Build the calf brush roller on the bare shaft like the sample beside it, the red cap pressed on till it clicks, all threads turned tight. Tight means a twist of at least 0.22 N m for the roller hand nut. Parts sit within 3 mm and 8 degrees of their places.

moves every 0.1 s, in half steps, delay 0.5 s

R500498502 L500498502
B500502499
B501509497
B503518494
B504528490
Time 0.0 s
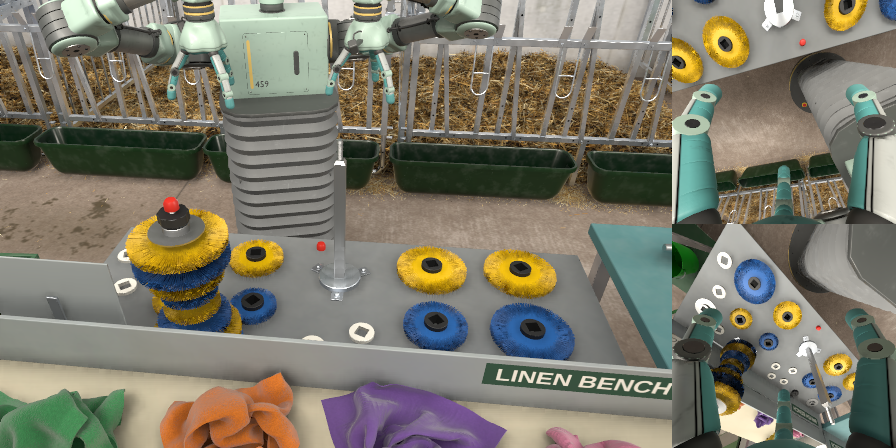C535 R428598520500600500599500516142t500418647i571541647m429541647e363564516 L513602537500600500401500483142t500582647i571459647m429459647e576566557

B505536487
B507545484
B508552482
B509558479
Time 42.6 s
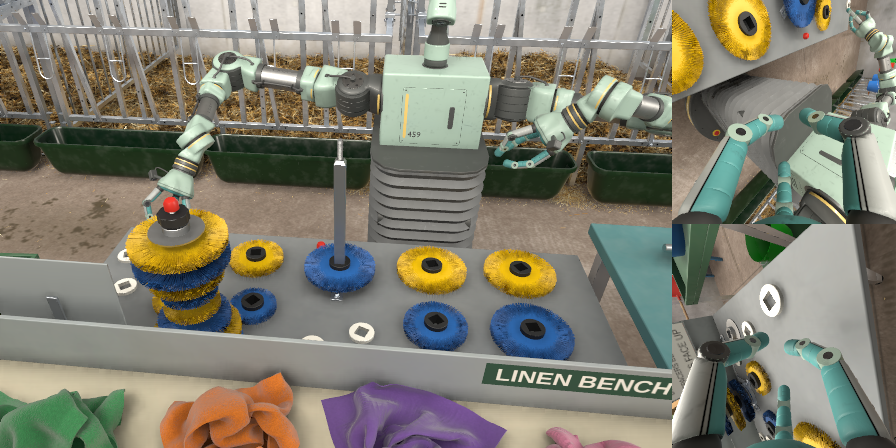C535 R381688523461573444573561529057t500472647i508505647m438536647e420619620 L596638521430569520429434475058t500529647i508495647m437464647e696621541

R500496502
hold
hold
hold
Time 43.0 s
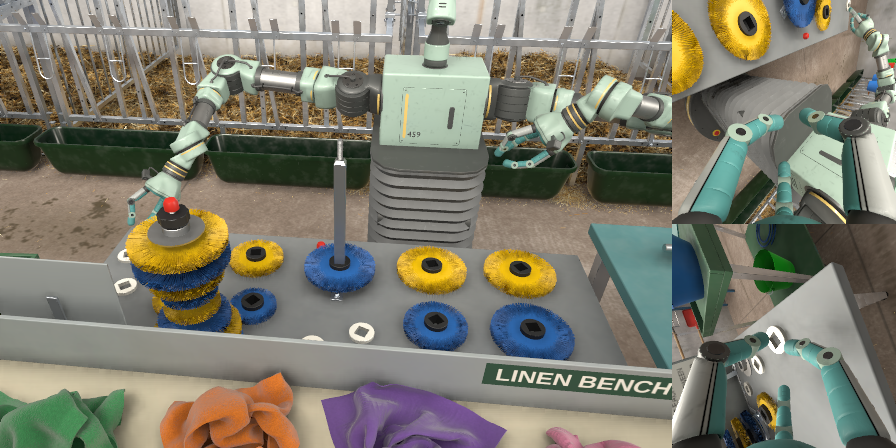C535 R370690526450570449574565516057t500472647i508505647m438536647e419621618 L596638521430569520429434475058t500529647i508495647m437464647e696621541

hold
hold
hold
R504496501
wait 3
B500501500
B500510500
B500524500
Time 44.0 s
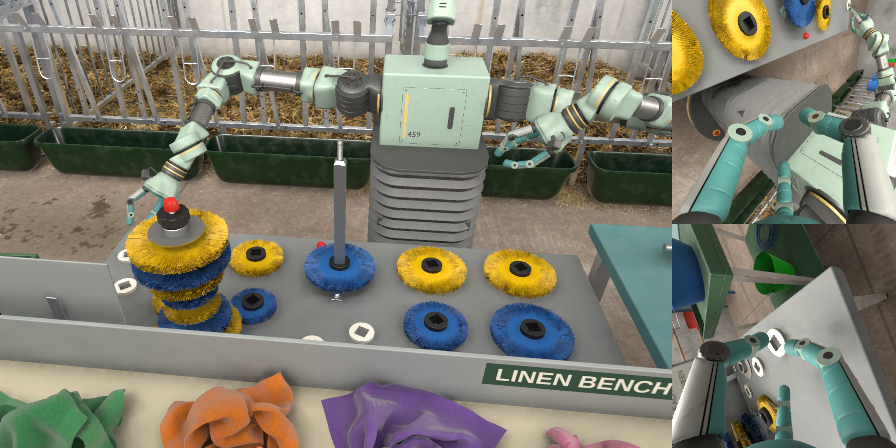C535 R370690526449570450574565516057t500472647i508505647m438536647e419621617 L596638521430569520429434475058t500529647i508495647m437464647e696621541

R506492501500500502500 B500535500
B500535500
B500524500
hold
hold
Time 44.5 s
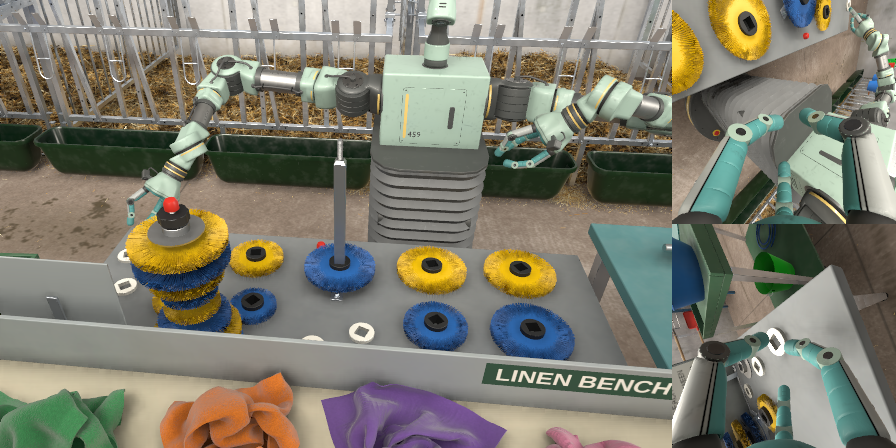C535 R370691526449570450574565516057t500472647i508505647m438536647e420621617 L596638521430569520429434475058t500529647i508495647m437464647e697621541

hold
hold
hold
hold
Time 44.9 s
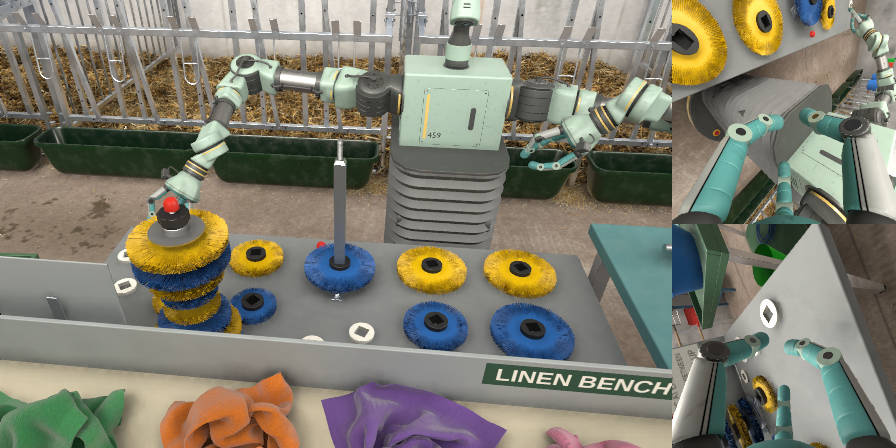C535 R385688524448569449573566516057t500472647i508505647m438536647e433621616 L612639519429568520429434475058t500528647i508495647m437464647e710621540

hold
hold
hold
hold
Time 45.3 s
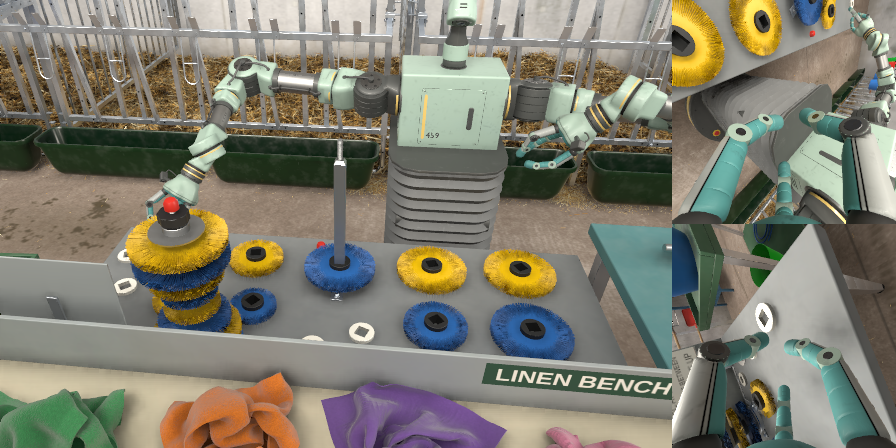C535 R382691525449570450574565516057t500472647i508505647m438536647e432621616 L608638520430569520428435476058t500529647i508495647m437464647e709621540

hold
R500496502
R491496503500502500500
R477496502500506500500
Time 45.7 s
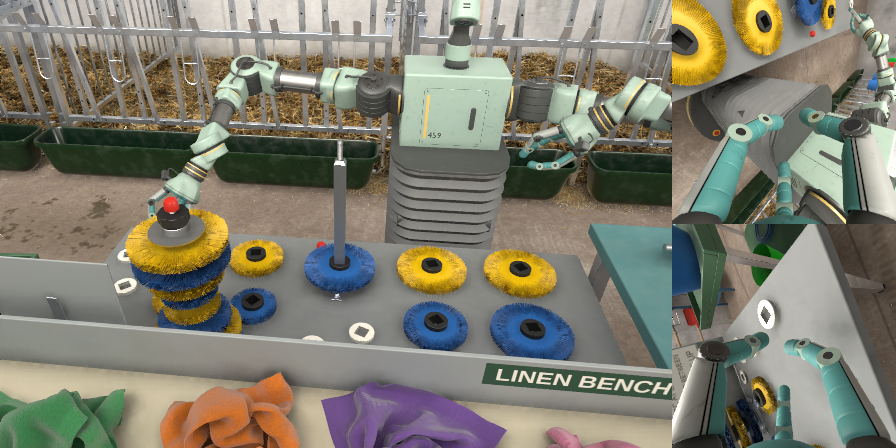C535 R383690524449569449574566516057t500472647i508505647m438536647e433621616 L610638519430569520429434475058t500529647i508495647m437464647e709621540

R459496503500510500500
R447496503500512500500
R445496502500512500500
R453494502500510500500
R469494501
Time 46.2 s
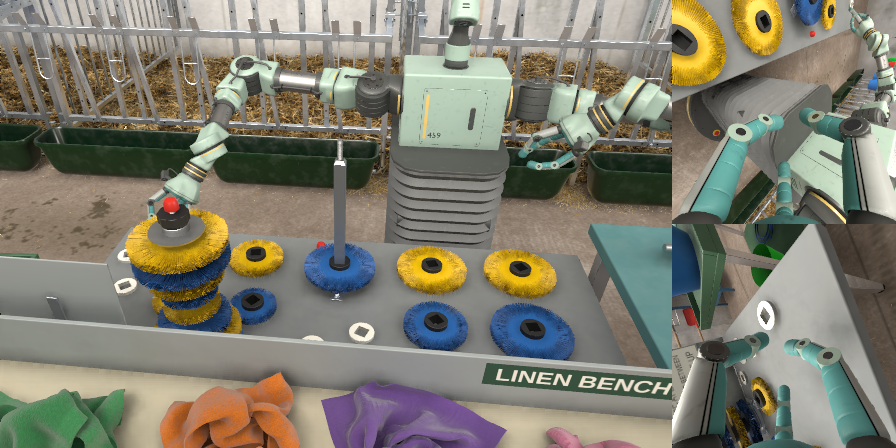C535 R383690525449570450574566516057t500472647i508505647m438536647e433621616 L610638520430569520429434475058t500529647i508495647m437464647e709621540

hold
R495496503500502502500
hold
hold
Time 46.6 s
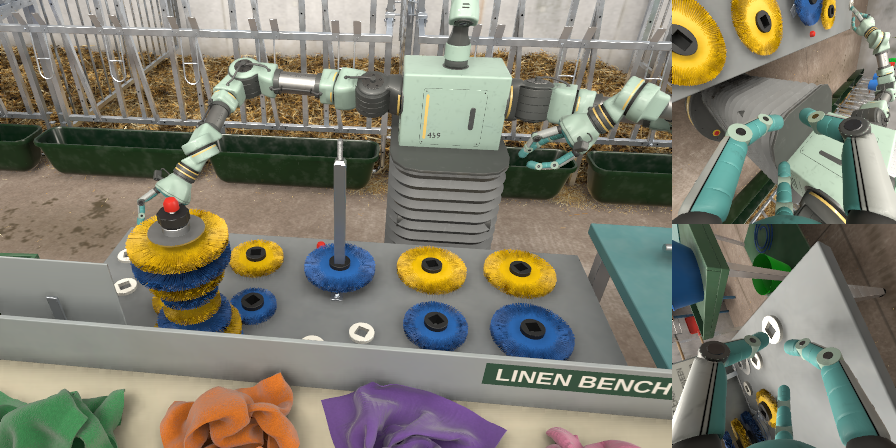C535 R375690525446570453575565512057t500472647i508505647m438536647e432622613 L610638519430569520429434475058t500529647i508495647m437464647e709621540

hold
hold
R489502492498500500500
R477508484496500497500
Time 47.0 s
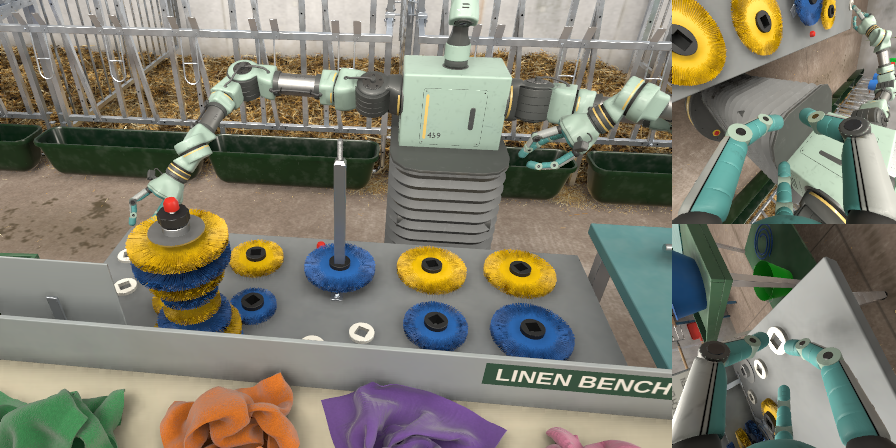C535 R371690525445570454575565510057t500472647i508505647m438536647e431623611 L610638520430569520429434475058t500529647i508495647m437464647e709621540

R459516470494502497500
R450524463495502495500
R448528460
R455530466496500497500
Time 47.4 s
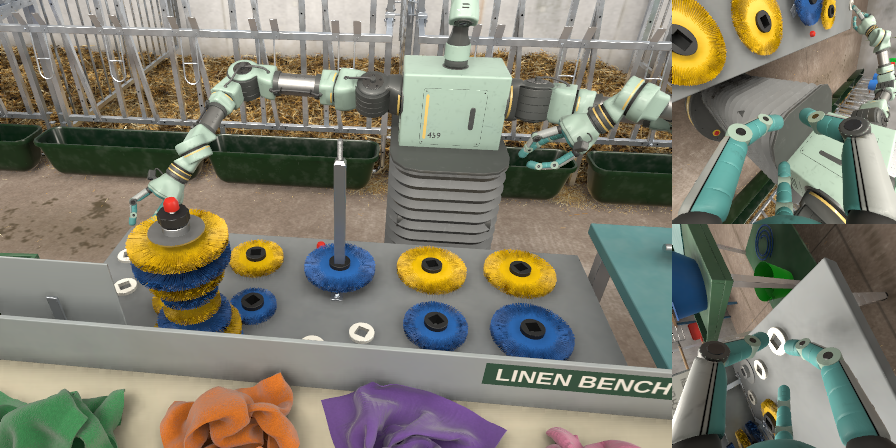C535 R371690525445569454575566509057t500472647i508505647m438536647e431623611 L610638520430569520429434475058t500529647i508495647m437464647e709621540

R466528474
R477524484
R488514490
R495506495
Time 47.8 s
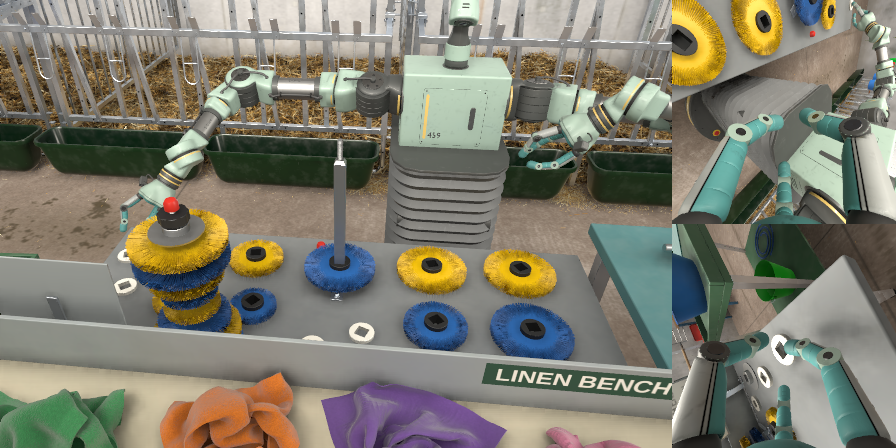C535 R365693520446570453576564507057t500472647i508505647m438536647e431626606 L610638520430569520429434475058t500529647i508495647m437464647e709621540

hold
Ri499500500
Ri498500500
hold
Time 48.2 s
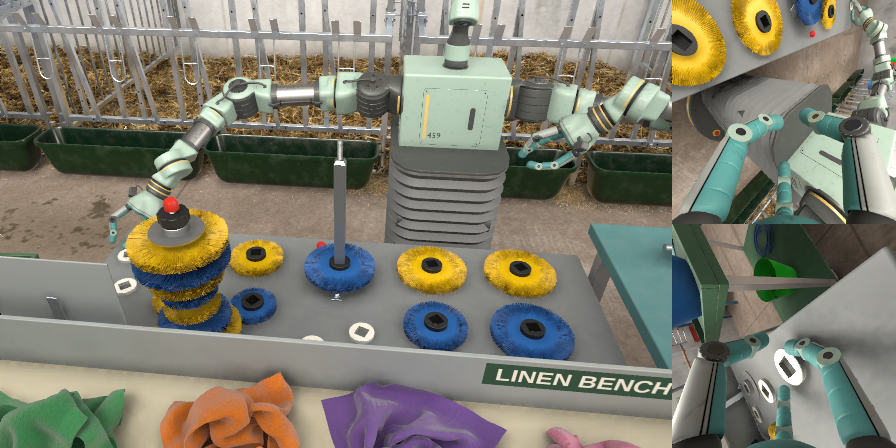C535 R360698516447570452577564507057t500472647i508505647m438536647e430630598 L610638519430569520429434475058t500529647i508495647m437464647e709621540

hold
Ri501501501m503498501
Ri503502502m504497501
Ri504502502m504497501
Rm504498501
Ri503501501m505498501
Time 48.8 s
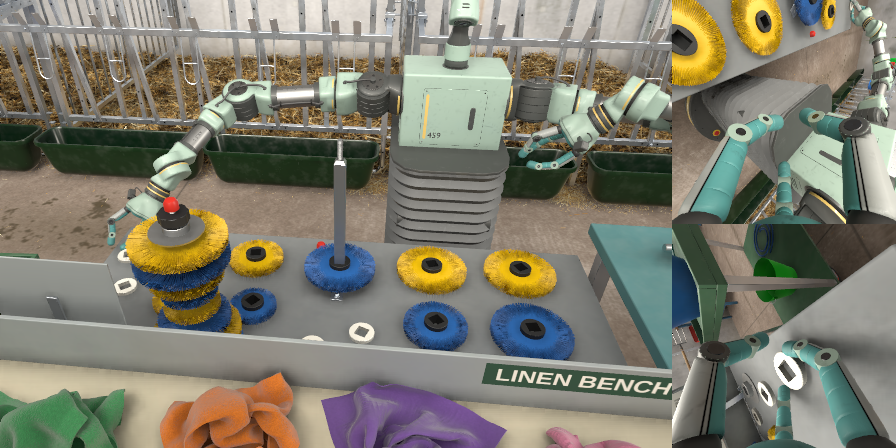C535 R359699515446569452577564507055t500472647i505503646m438536647e430631596 L610638519430569520429434475058t500529647i508495647m437464647e709621540

Rm505498501
Ri502501500m504498501
Ri501502500m504497501
Rm504497501
Ri501504501
hold
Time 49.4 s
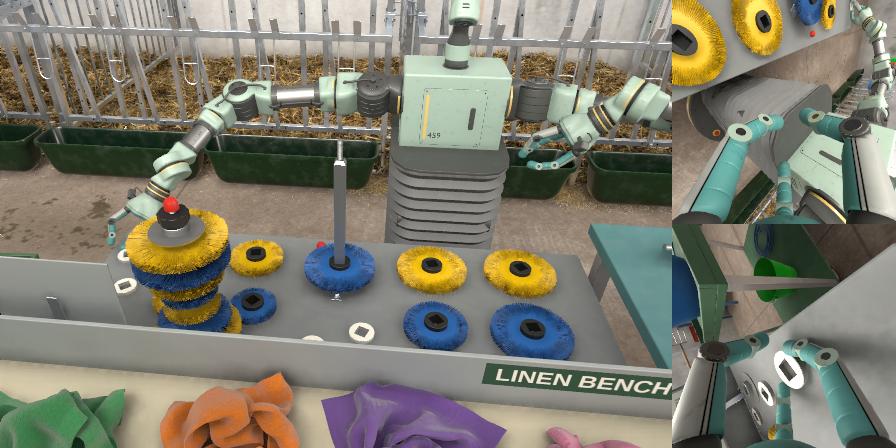C535 R359699515446569452577564507051t500472647i506503646m444532648e430631596 L610638520430569520429434475058t500529647i508495647m437464647e709621540

Ri500504501
hold
Ri499503501
R502498502502500502500i498503501
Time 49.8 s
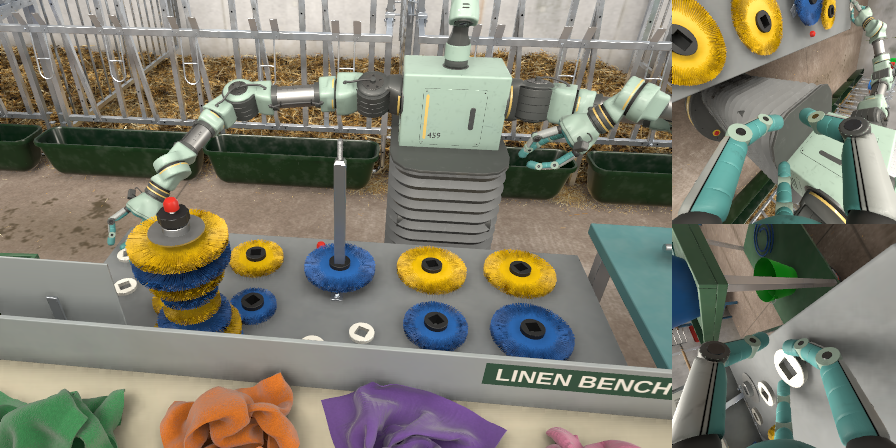C535 R359699515446569452577564507049t500472647i507503646m446531649e430631596 L610638520430569520429434475058t500529647i508495647m437464647e709621540

R502498500505500505500
R502498500507500507500
hold
R502490500i501501500m503499501
R502476500i502501500
R506450499500498500500m503500500
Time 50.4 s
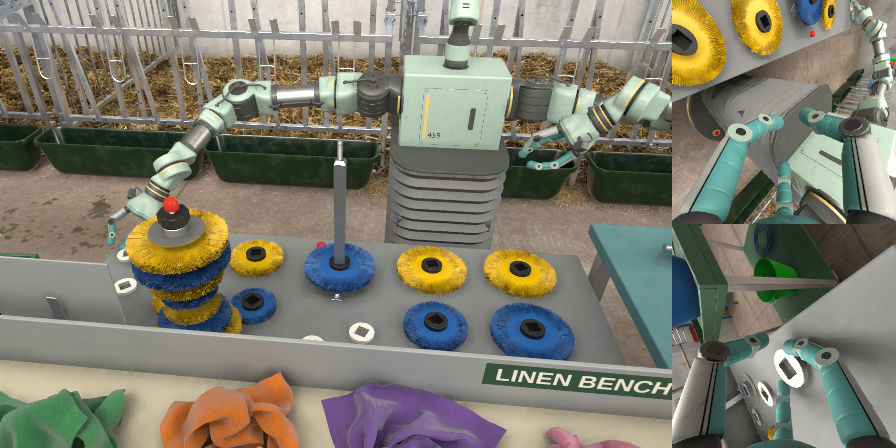C535 R359698515446569452576564507049t500472647i507503647m446530649e430631596 L610638520430569520429434475058t500529647i508495647m437464647e709621540

R516420499500496500500
R537400497500490500500i498500499
R564394495500482500500i496500498
R587396491500476500500i495500498m502499500
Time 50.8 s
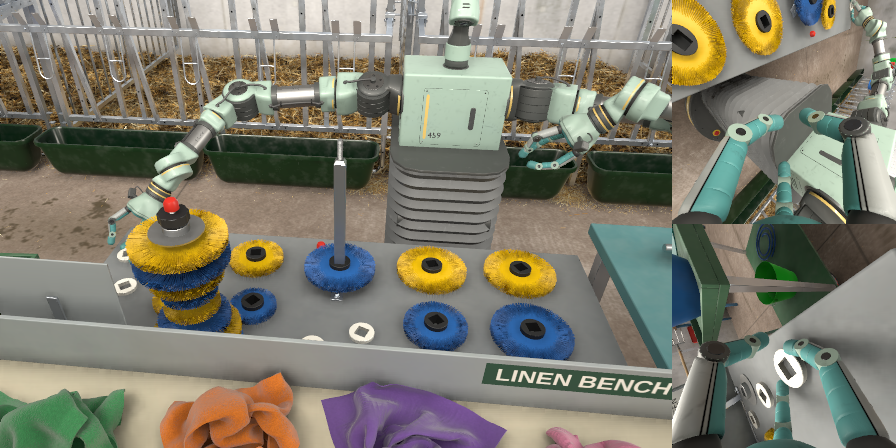C535 R359698515444569454575566509050t500472647i507504647m445529649e430631596 L610638520430569520429434475058t500529647i508495647m437464647e709621540

R601398490500472500500
R608400489500470500500
R610402487500468500500
R610402487500468500500e507484538
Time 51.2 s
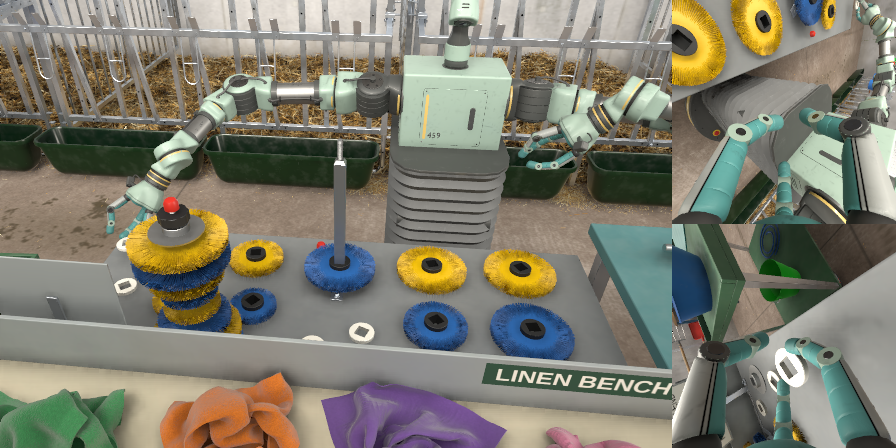C535 R362687515446569453574566511050t500472647i509505647m446530649e430628599 L610638520430569520429434475058t500529647i508495647m437464647e709621540

R612404488500468500500e507492532
R610402487500470500500
R612404488500468498500
R610404489500470498500
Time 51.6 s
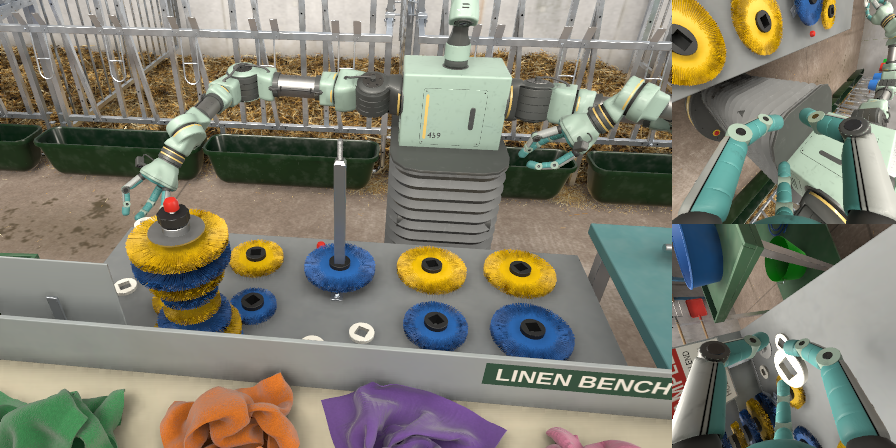C535 R377672513453569446572566522050t500472647i507504646m446530649e431623609 L610638520430569520429434475058t500529647i508495647m437464647e709621540

R610404489500468498500
R610404487498468500500
R610404487498468500500
R610404487498468500500
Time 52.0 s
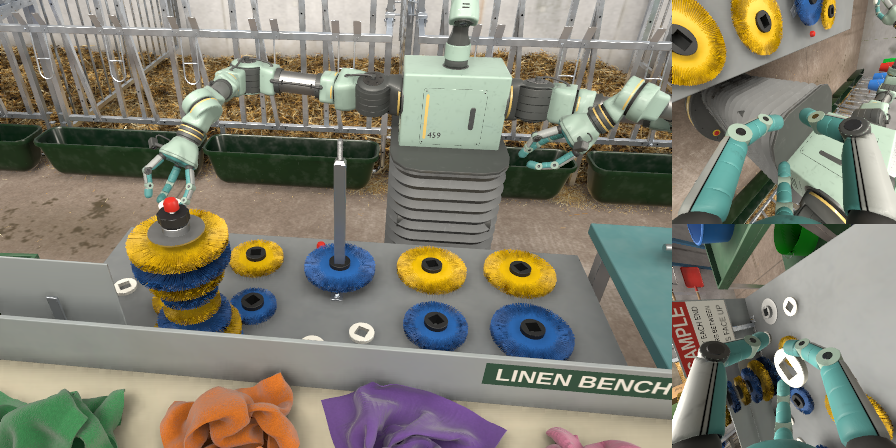C535 R395657510462569438567566533050t500472647i507504646m446530649e432621615 L610638520430569520429434475058t500529647i508495647m437464647e709621540

R610404487500470500500
R610406487500470500500
R610406487500470500500
R610406487500468500500
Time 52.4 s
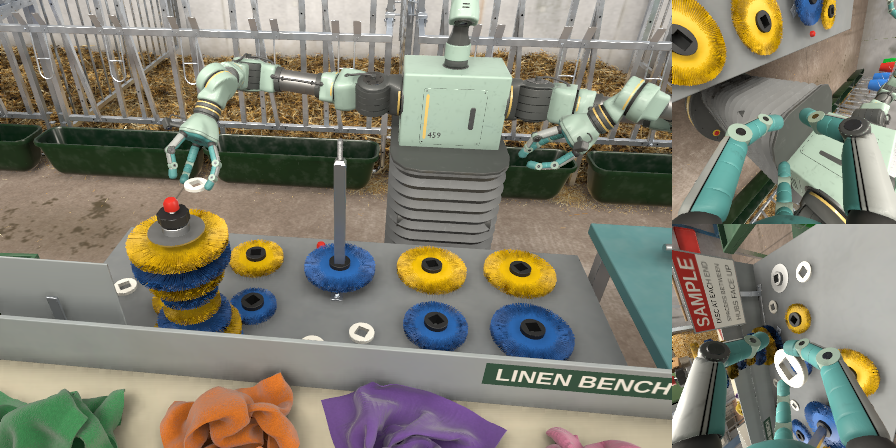C535 R412643508474570433561566544050t500472647i507504646m446530649e433620616 L610638520430569520429434475058t500529647i508495647m437464647e709621540

R610404487500468500500
R610404487500468498500
R610406487500470498500
R612412488500470498500
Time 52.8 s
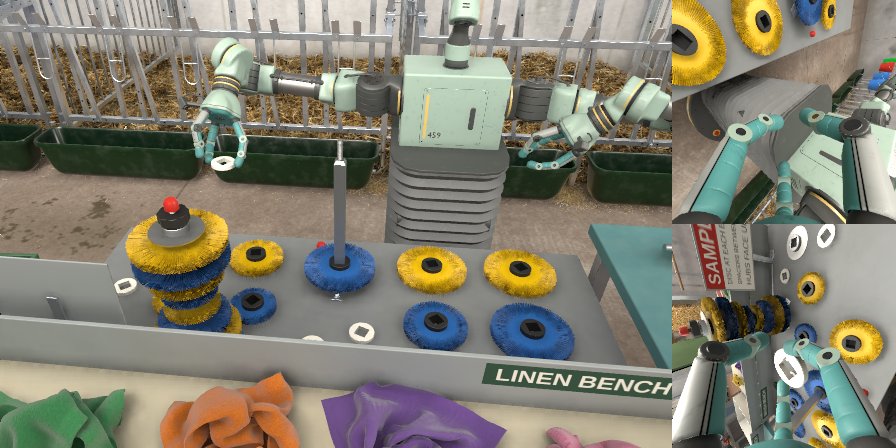C535 R429628506485569430553566553050t500472647i507504646m446530649e431620610 L610638520430569520429434475058t500529647i508495647m437464647e709621540

R616422486500470500500
R621438485500470500500
R623456483500470500500
R621474483500470500500
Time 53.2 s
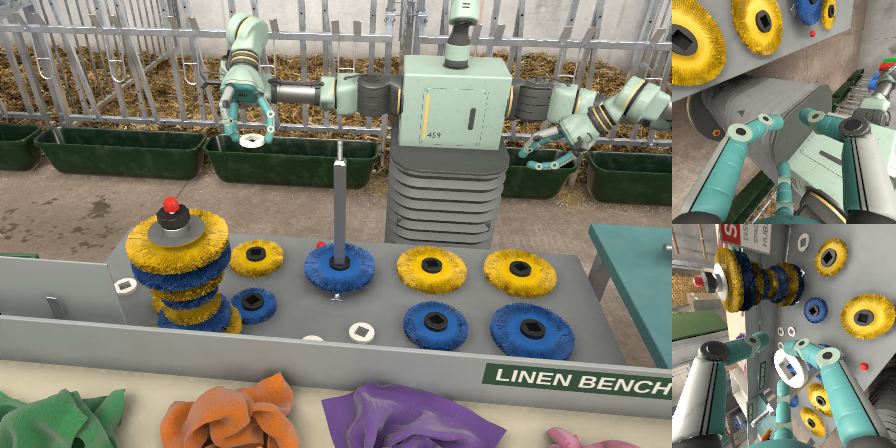C535 R446614503497569428543566562050t500472647i507504646m446530649e430623594 L610638519430569520429434475058t500529647i508495647m437464647e709621540

R619488483500472500500
R604498486500476500500
R585502489500482500500
R558502494500488500500
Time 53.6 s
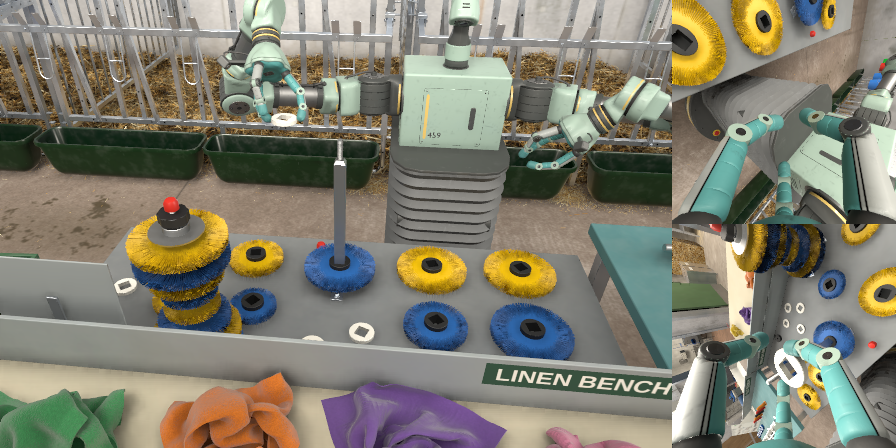C535 R465602501509569428533566568050t500472647i507504646m446530649e432619575 L610638519430569520429434475058t500529647i508495647m437464647e709621540

R533500498
R514498500500496498500
hold
hold
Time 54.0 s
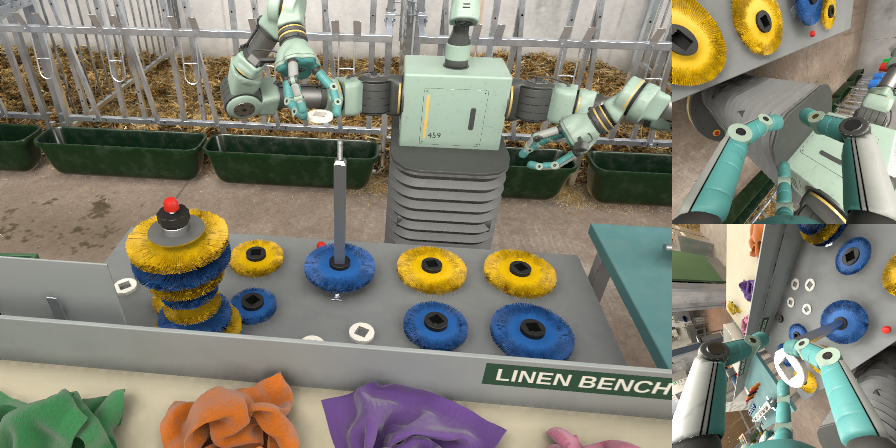C535 R483600498519570431522566572050t500472647i507504646m446530649e437616563 L610638519430569520429434475058t500529647i508495647m437464647e709621540

hold
hold
hold
hold
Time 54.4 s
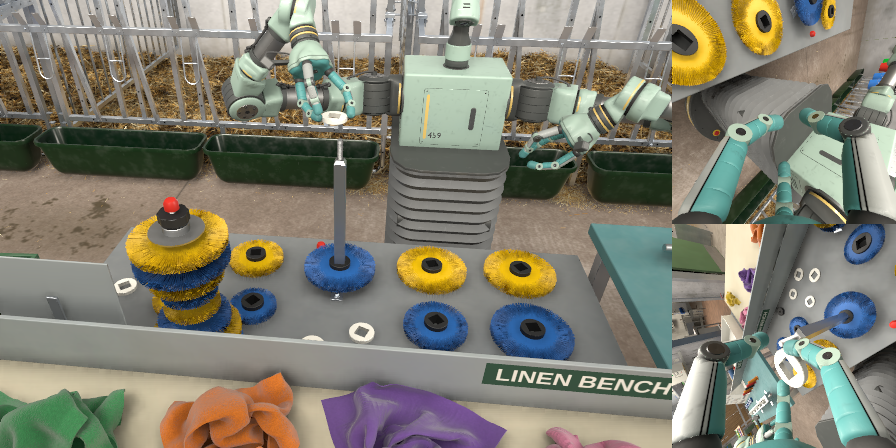C535 R488601497522570432519566573050t500472647i507504646m446530649e439615558 L610638519430569520429434475058t500529647i508495647m437464647e709621540

hold
R499498504
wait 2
R502502486500498500500
R508506469500496500500
R514514444500494498500
R518520432500494498500
R515540442500494498500
R509560461
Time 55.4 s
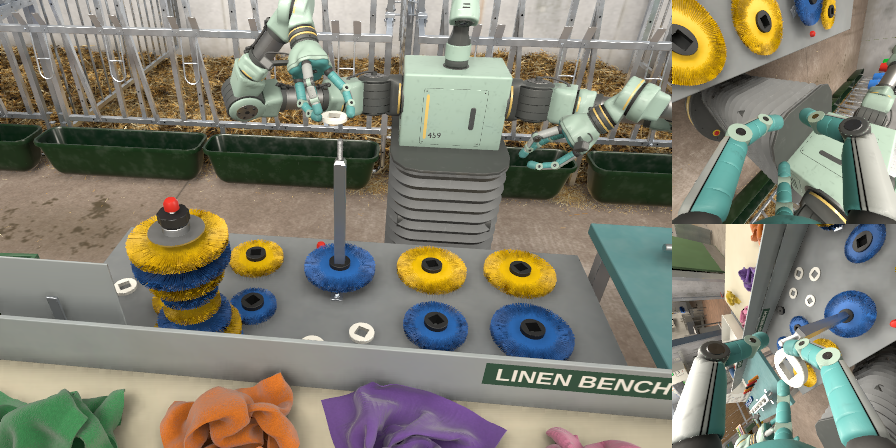C535 R488601497522570432519565573050t500472647i507504646m446530649e439615558 L610638519430569520429434475058t500529647i508495647m437464647e709621540

R503578484
R501580496
R500570502
R502558502
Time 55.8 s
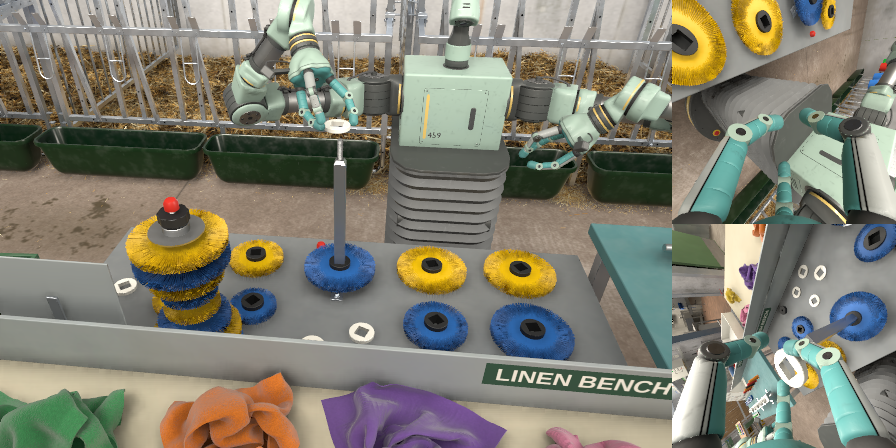C535 R490603489525570433518565574050t500472647i507504646m446530649e440617554 L610638519430569520429434475058t500529647i508495647m437464647e709621540

R502552502
R502554502
R500576502
R500602502
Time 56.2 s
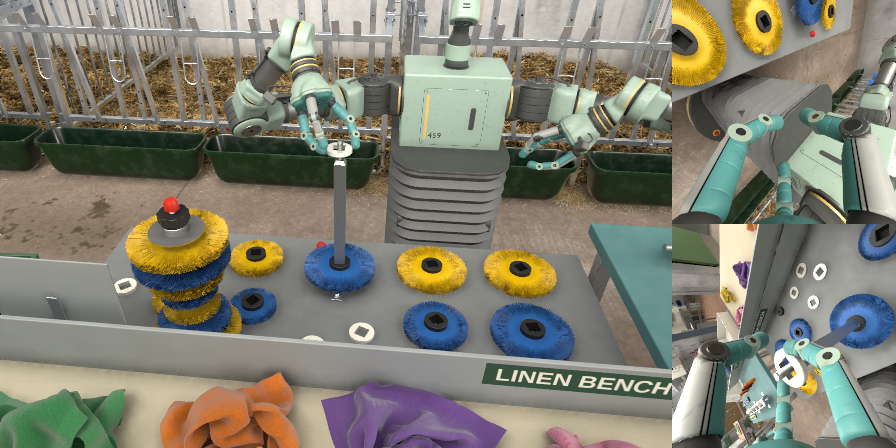C535 R491615485526570433517565574050t500472647i507504646m446530649e440625554 L610638520430569520429434475058t500529647i508495647m437464647e709621540

R499624504
R499638504
R499644504
R499648504
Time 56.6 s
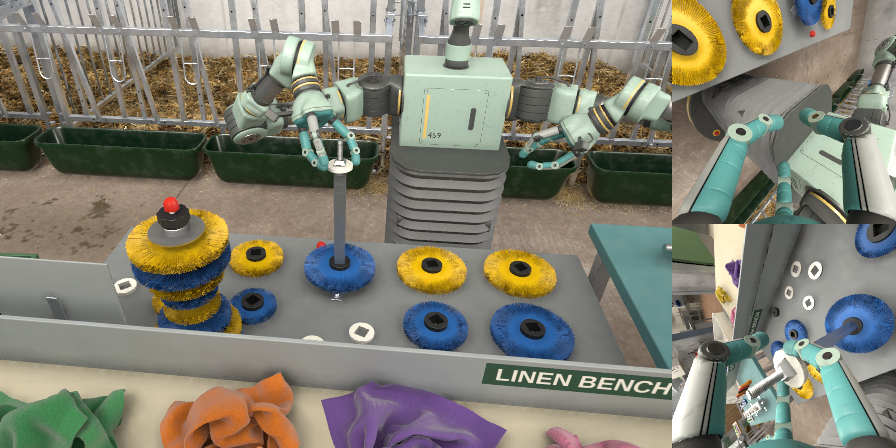C535 R491624485526570433517565574050t500472647i507504646m445530649e438631557 L610638519430569520429434475058t500529647i508495647m437464647e709621540

R500648502
R499646504
R499640504
R499626504
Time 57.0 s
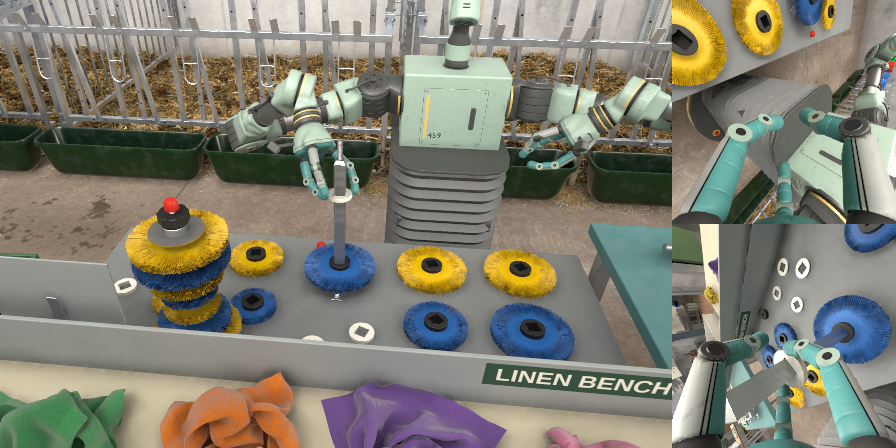C535 R491643485526570433517565574050t500472647i506504646m445531648e437641564 L610638519430569520429434475058t500529647i508495647m437464647e709621540

R499600504
R500572502
R500540502
R500518502
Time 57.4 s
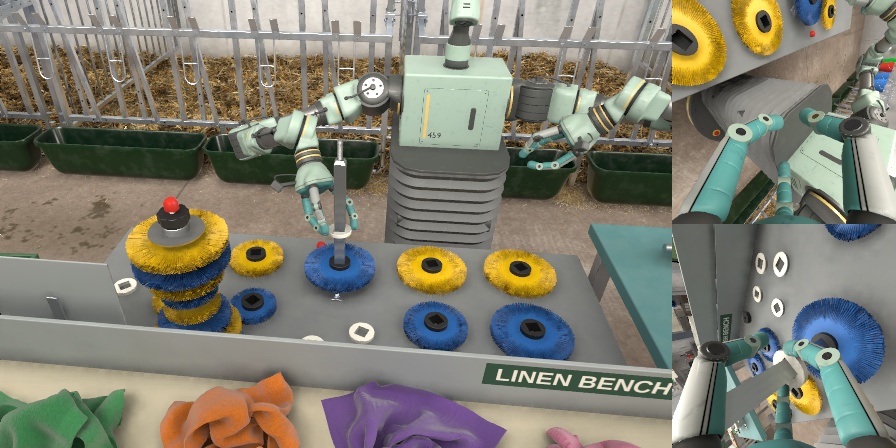C535 R491666485526570433517565574050t500472647i506504646m445531648e436652574 L610638519430569520429434475058t500529647i508495647m437464647e709621540

hold
hold
hold
Ri499500500m497502500
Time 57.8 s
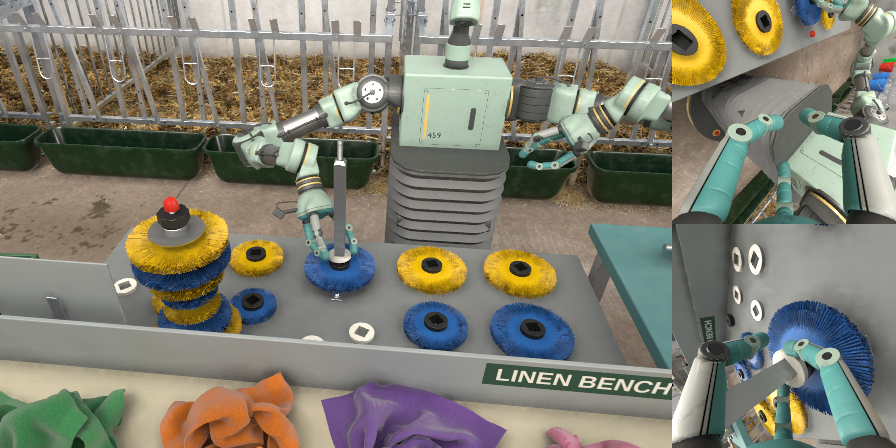C535 R491682485526570433517565574050t500472647i506504646m445531648e437659580 L610638519430569520429434475058t500529647i508495647m437464647e709621540

Ri500501500m496502499
Ri501500500m496503499
Ri500499500m497502500
Ri500500501m497502500
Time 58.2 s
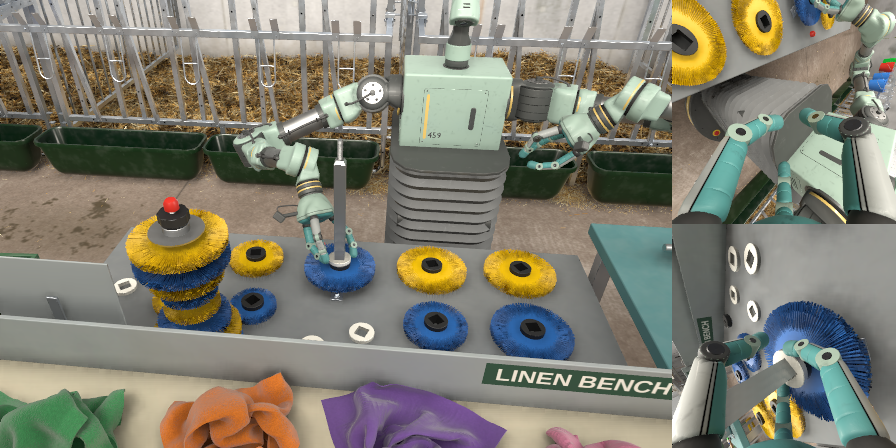C535 R491684485526570433517565574050t500472647i506504646m445530648e438661581 L610638519430569520429434475058t500529647i508495647m437464647e709621540

Ri500500501m497502500
Rm497502499
Rm498502499
hold
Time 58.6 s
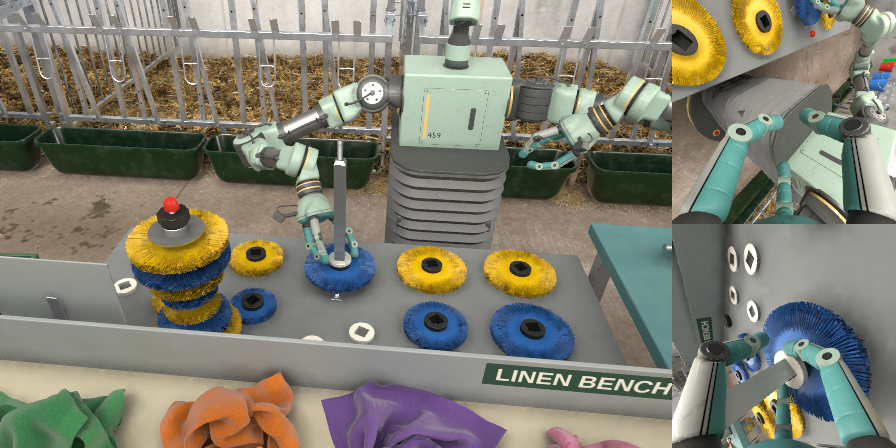C535 R491684485526570433517565574053t500472647i506504646m441533648e438661581 L610638519430569520429434475058t500529647i508495647m437464647e709621540

hold
R495494517
R490486535
R479470563
R473454585e464408585
R473448583
R479448569500498500500e475396573
R489452553500496500500e489432551
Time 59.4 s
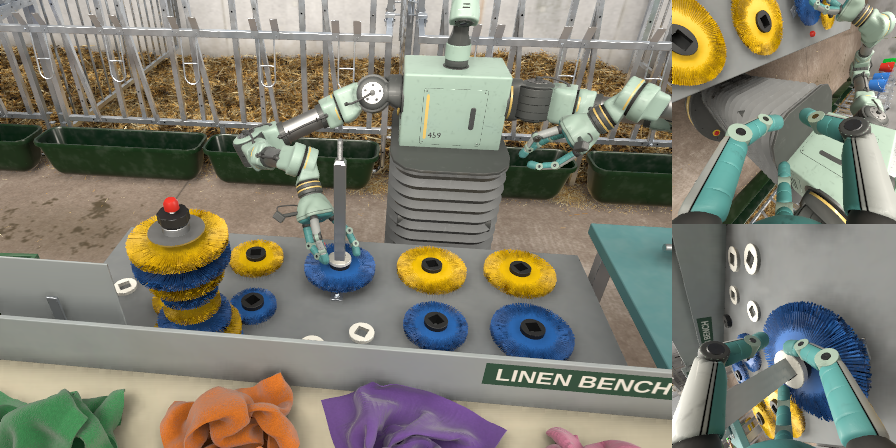C535 R491684485526570433517565574056t500472647i506504647m437536647e437660581 L610638519430569520429434475058t500529647i508495647m437464647e709621540

R488452543e499482542
R486446544500494500500e510534534
R480424555500492500500e514558535
R474402568500488500500
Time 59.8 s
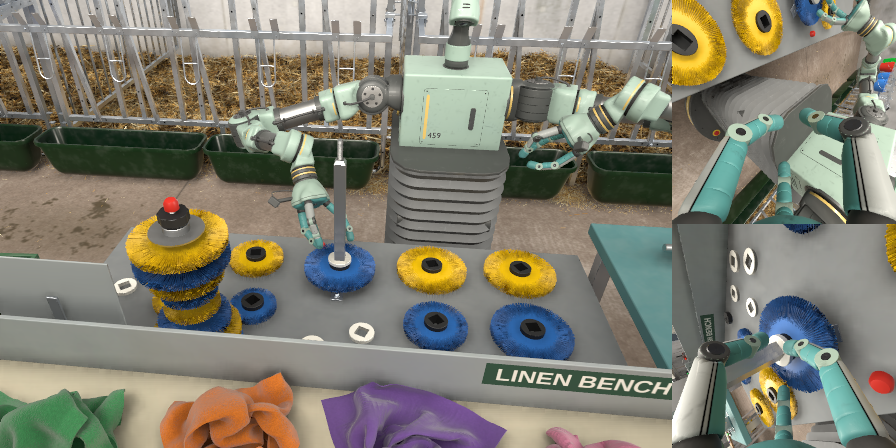C535 R487678496526569433517565574056t500472647i506504647m437536647e432648593 L610638520430569520429434475058t500529647i508495647m437464647e709621540

R469386582500484500500
R468384590500484500500
R464390599500482500500
R463400605500484502500
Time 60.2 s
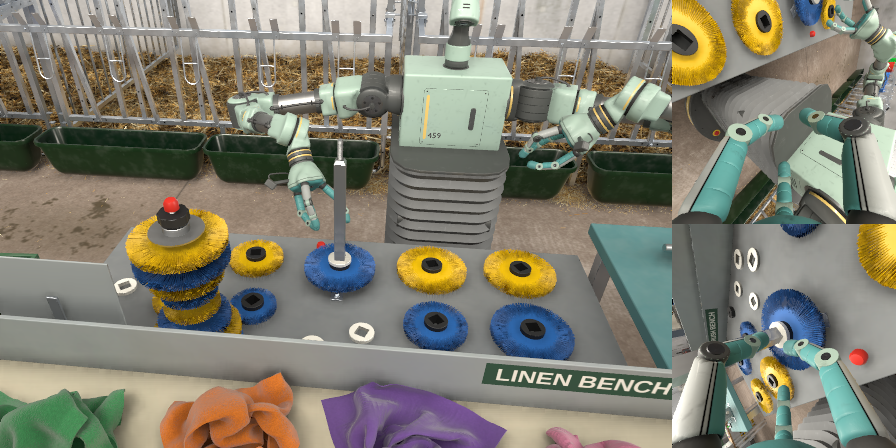C535 R485671503527570434516565574056t500472647i506504647m437536647e431642601 L610638519430568520429434475058t500529647i508495647m437464647e709621540

R460414611500484500500
R463430607500484500500
R468448590500488500500
R478464567500490500500
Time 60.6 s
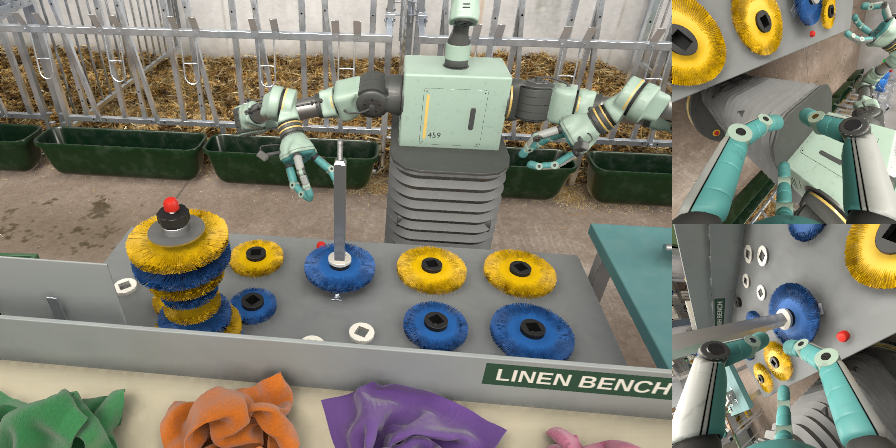C535 R481656515531570435511565575056t500472647i506504647m437536647e434650606 L610638520430569520429434475058t500529647i508495647m437464647e709621540

R487480538
R495490519
hold
hold
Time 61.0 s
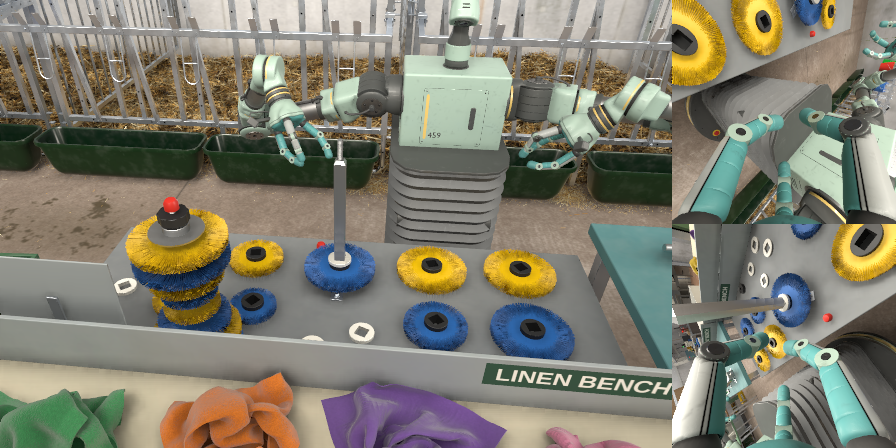C535 R475642531537569438504565576056t500472647i506504647m437536647e435654610 L610638520430569520429434475058t500529647i508495647m437464647e709621540

hold
B500498500
B500491500
B500478500
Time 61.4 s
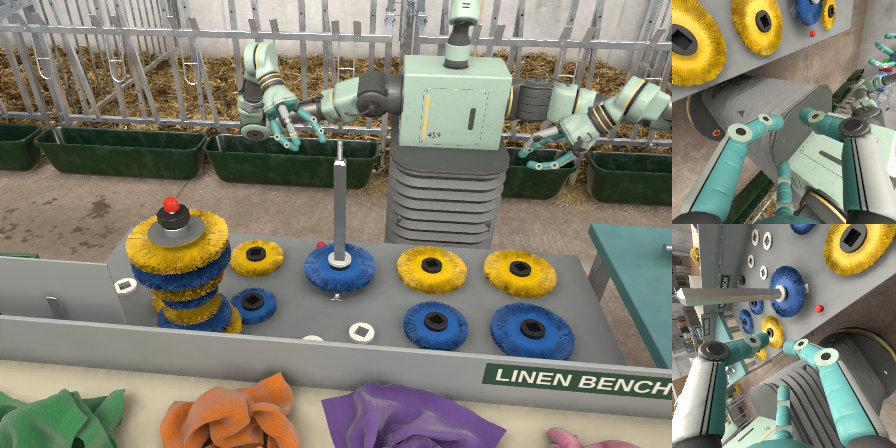C535 R472638539539569440501565576056t500472647i506504647m437536647e436655612 L610638520430569520429434475058t500529647i508495647m437464647e709621540

B500463501
B500450501
B500441501
B500435500
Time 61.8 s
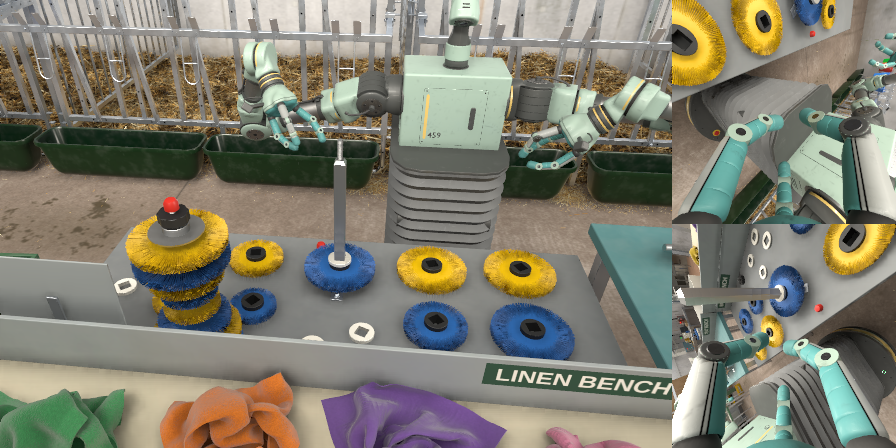C535 R472638539539570440501565576056t500472647i506504647m437536647e436655612 L610638520430568520429434475058t500529647i508495647m437464647e709621540

B500433501
B500435501
B500441501
B500450500
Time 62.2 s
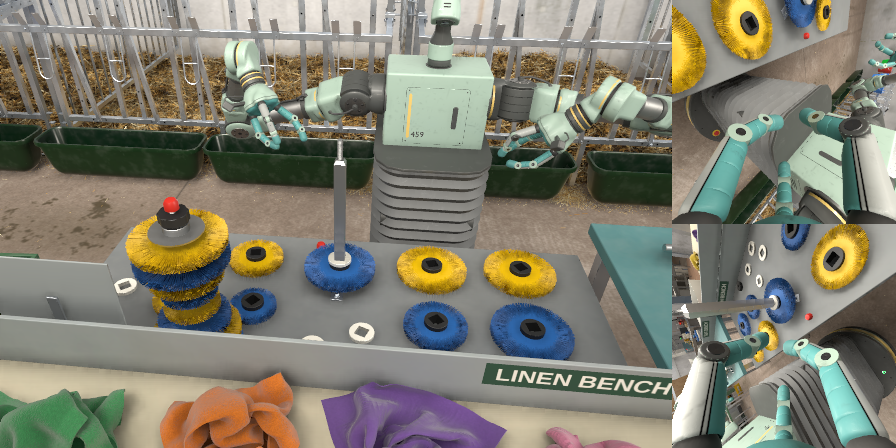C535 R457638541539570440501565576056t500472647i506504647m437536647e423655614 L595638521430568520429434475058t500529647i508495647m437464647e697620541

B500461500
B500475500
hold
hold
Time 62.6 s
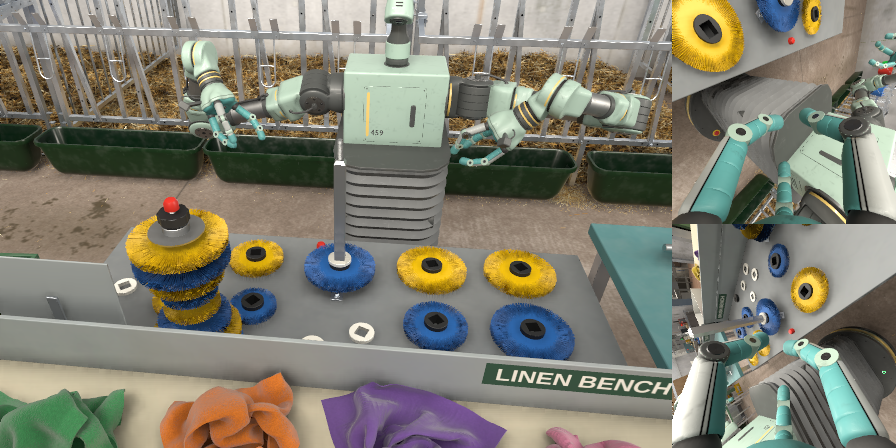C535 R430638543540569440501565576056t500472647i506504647m437536647e397655616 L568638524430569519429434475058t500529647i508495647m437464647e671621544

hold
hold
hold
hold
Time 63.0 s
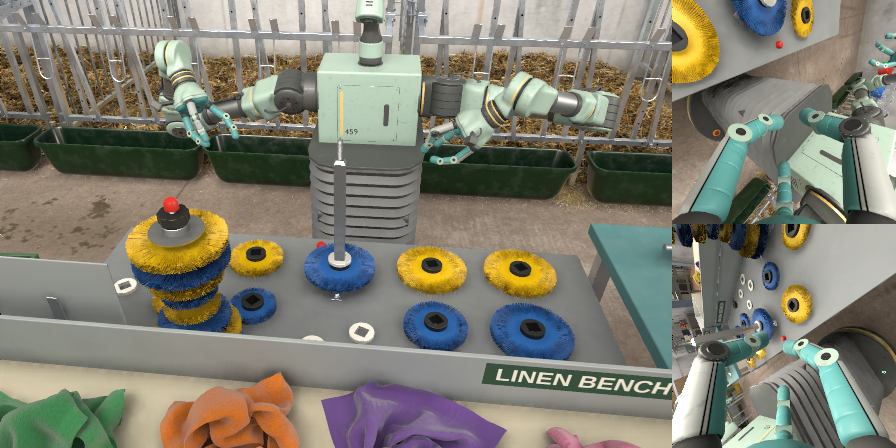C535 R416638545540569440501565576056t500472647i506504647m437536647e380654617 L554638526430569519429435475058t500529647i508495647m437464647e655621546

hold
hold
hold
L501508494499502496500t500511500i515491501m529516500
